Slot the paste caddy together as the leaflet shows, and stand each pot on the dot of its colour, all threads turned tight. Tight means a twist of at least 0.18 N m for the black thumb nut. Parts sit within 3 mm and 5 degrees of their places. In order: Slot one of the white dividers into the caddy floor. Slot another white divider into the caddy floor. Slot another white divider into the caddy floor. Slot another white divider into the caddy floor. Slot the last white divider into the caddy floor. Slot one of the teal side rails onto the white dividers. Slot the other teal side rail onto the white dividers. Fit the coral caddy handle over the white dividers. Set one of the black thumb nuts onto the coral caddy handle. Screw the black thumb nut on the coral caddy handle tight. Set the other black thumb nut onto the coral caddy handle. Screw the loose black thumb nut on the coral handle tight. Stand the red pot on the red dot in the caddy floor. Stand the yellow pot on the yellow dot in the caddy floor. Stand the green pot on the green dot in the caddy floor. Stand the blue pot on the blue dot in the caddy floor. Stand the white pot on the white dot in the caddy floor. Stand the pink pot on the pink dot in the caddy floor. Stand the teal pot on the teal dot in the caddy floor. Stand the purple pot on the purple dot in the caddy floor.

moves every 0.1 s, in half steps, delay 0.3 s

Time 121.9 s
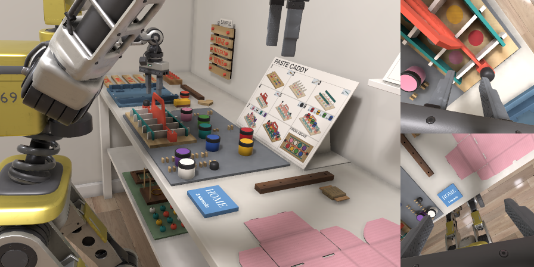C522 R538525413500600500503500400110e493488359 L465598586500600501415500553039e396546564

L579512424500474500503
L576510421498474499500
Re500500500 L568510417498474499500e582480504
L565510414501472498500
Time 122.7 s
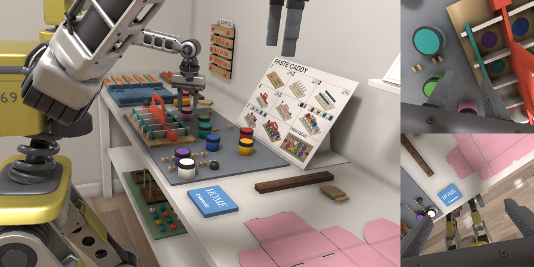C522 R538525413500600500503500400110e493488359 L499603552500600500402500518042e430538570

L534512397501474498500e583490471
L529512396500474500500e582492466
L525510395500474500500e579496461
L521510394498474499500e579500453
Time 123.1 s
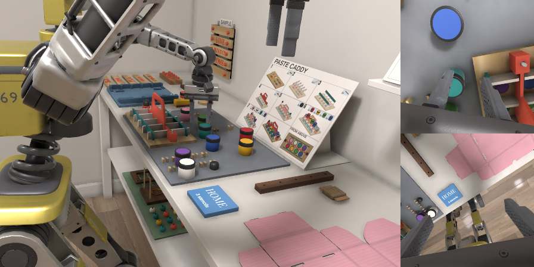C522 R538525413500600500503500400110e493488359 L508605534500600500400500501042e448536566

L519510393498474499500e576500448
L518510397500474500500
L519510401500476500500
L516508419498480499500
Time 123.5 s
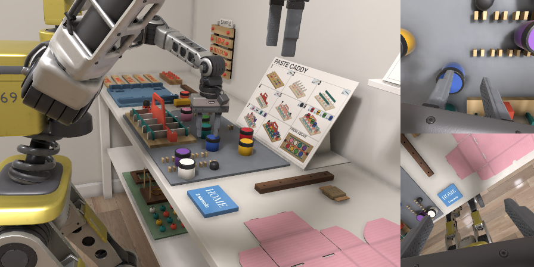C522 R538525413500600500503500400110e493488359 L514608508500600500402500479042e466535558

L510508441498486499500
L507506469
L503504490501498498500
hold
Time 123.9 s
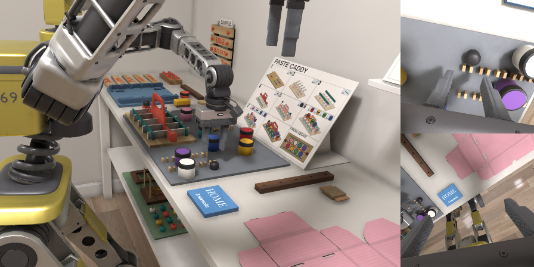C522 R538525413500600500503500400110e493488359 L518610487499600500407499463042e480536545

hold
hold
L501518498
L501538498
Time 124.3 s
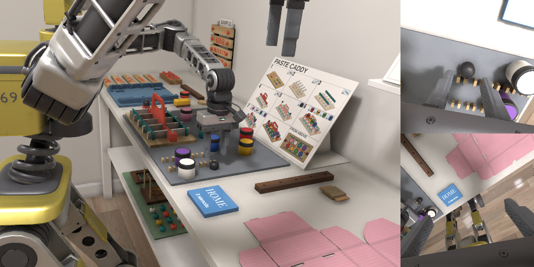C522 R538525413500600500503500400110e493488359 L519611483500600500409500460042e483537542

L498544499
L500538500
L500524500
L500508500
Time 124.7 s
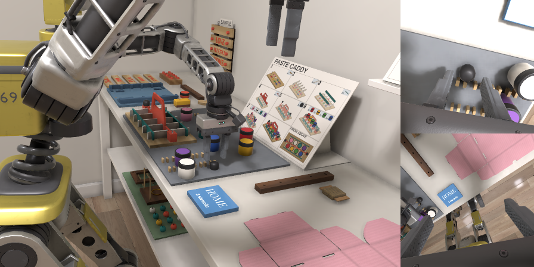C522 R538525413500600500503500400110e493488359 L519615483500600500408500460042e483539542

hold
L500500500500500500460
L500500500500500500460
L500500500500500500474
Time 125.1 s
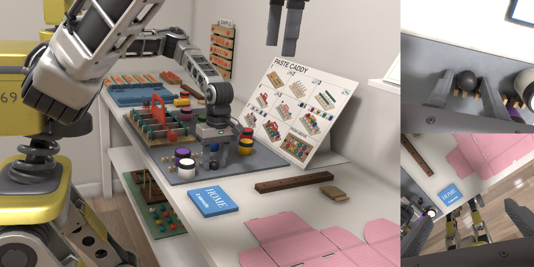C522 R538525413500600500503500400110e493488359 L519621483500600500408500460042e484542541

hold
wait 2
L499476502
L496450505500496500500
L484436521500484500500e479460523
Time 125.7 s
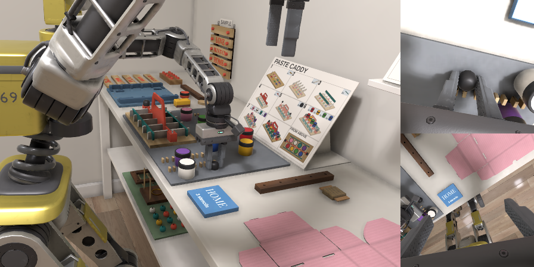C522 R538525413500600500503500400110e493488359 L519621483500600500408500460026e484542541

L469438539499472502500
L453458558499460502500
L446482570500450500500
L442496577500446500500
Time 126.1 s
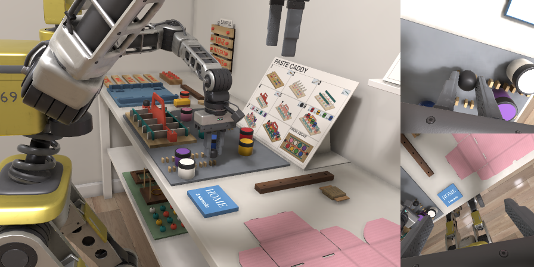C522 R538525413500600500503500400110e493487359 L517610486500600500412500453026e481537544

L440500577500444500500
L440500577501444502500
L440500575501446502500
L443500573500448500500
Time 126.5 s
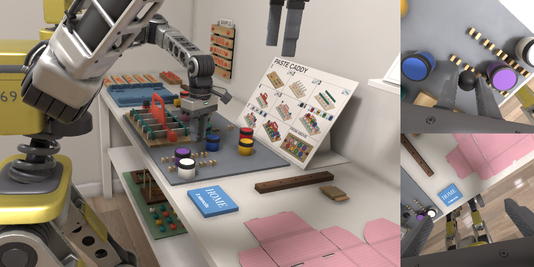C522 R538525413500600500503500400110e493487359 L505606501501600500435500424026e466534557

L446502570500450500500
L456502556502460501500
L466500540501470502500
L483502522499484502500
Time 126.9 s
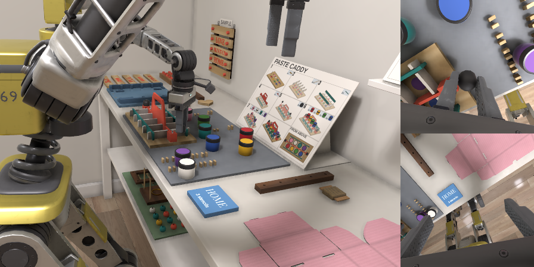C522 R538525413500600500503500400110e493487359 L492606517501600500471500404026e445536567

L496504507500496500500
hold
hold
L500500500
